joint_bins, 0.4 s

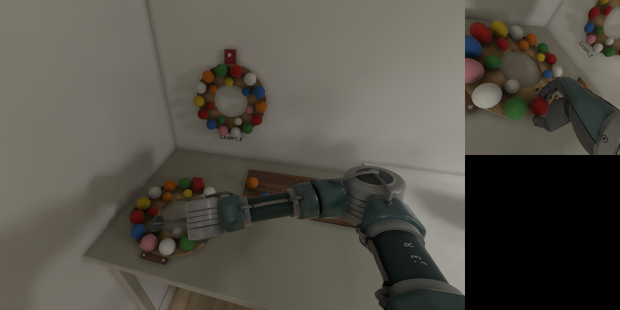R joints 81 28 -97 117 41 -85 94, 495 24 39, 0 0 -100, 100 0 0, 41, tips 14 19 125, 24 75 126, 6 74 126, -10 43 56, -22 41 51. Torso joints 672. Base. Head -7 36. Camera 141 -14 560, 81 -10 -58, -13 -99 0

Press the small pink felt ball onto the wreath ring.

137 132 137 133 142 122 123 111 129 129 128 128 127 128 128 128 128 128 126 134 128 126 133 128 128 128 128 128 128
